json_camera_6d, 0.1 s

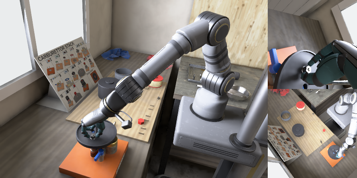R -137 153 644, -11 76 64, -98 1 -18, 9, tips 13 24 104, 13 55 106, 6 36 62. Base. Camera 1430, 9 -87 -49
{"arm": {"position": [-0.137, 0.153, 0.644], "rotation": [0.143, 0.649, -0.748, -0.983, 0.007, -0.182], "gripper": 0.009, "thumb": [0.013, 0.024, 0.104], "index": [0.013, 0.055, 0.106], "middle": [0.006, 0.036, 0.062]}, "base": [0.000, 0.000, 0.000]}

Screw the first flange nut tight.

{"arm": {"position": [-0.137, 0.153, 0.644], "rotation": [0.142, 0.648, -0.748, -0.984, 0.006, -0.181], "gripper": 0.005, "thumb": [0.013, 0.028, 0.105], "index": [0.013, 0.049, 0.106], "middle": [0.006, 0.036, 0.062]}, "base": [0.000, 0.000, 0.000]}
